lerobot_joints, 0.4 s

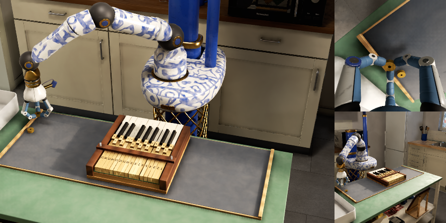R joints 40 56 -22 74 21 54 -95, 402 -456 43, -1 0 -100, 87 49 -1, 21, tips 0 -19 131, 15 9 131, -16 9 132. Torso joints 519. Base. Camera 1909 507 1197, -80 -23 -55, -27 96 1
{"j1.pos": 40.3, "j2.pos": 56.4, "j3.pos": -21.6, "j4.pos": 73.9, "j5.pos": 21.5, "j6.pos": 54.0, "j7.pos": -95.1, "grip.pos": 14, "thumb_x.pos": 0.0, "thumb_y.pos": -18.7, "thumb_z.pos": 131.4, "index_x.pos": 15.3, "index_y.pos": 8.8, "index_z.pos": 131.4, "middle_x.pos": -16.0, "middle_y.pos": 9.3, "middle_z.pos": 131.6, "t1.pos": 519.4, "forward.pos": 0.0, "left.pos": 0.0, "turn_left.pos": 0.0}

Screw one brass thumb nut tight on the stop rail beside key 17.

{"j1.pos": 39.0, "j2.pos": 53.0, "j3.pos": -22.6, "j4.pos": 74.9, "j5.pos": 20.8, "j6.pos": 56.4, "j7.pos": -98.1, "grip.pos": 4, "thumb_x.pos": 0.0, "thumb_y.pos": -15.8, "thumb_z.pos": 129.6, "index_x.pos": 11.1, "index_y.pos": 6.6, "index_z.pos": 128.8, "middle_x.pos": -11.7, "middle_y.pos": 7.0, "middle_z.pos": 129.4, "t1.pos": 519.1, "forward.pos": -0.1, "left.pos": 0.0, "turn_left.pos": 0.0}
